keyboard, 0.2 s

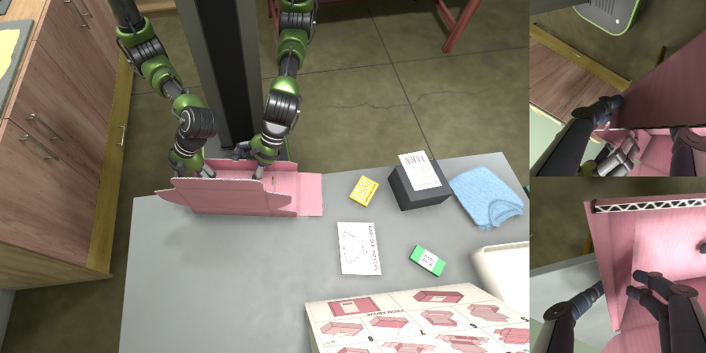R -230 779 360, 11 93 -35, 99 -12 -1, 28, tips 0 -22 145, 12 29 146, -12 17 146. L -109 773 444, -65 76 7, 33 37 -87, 68, tips 0 77 145, 12 -1 149, -12 -15 146. Base. Camera 819, -4 89 46, 100 5 0

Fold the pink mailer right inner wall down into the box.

R> f3 x14 thumb 0 1 0 L> x3
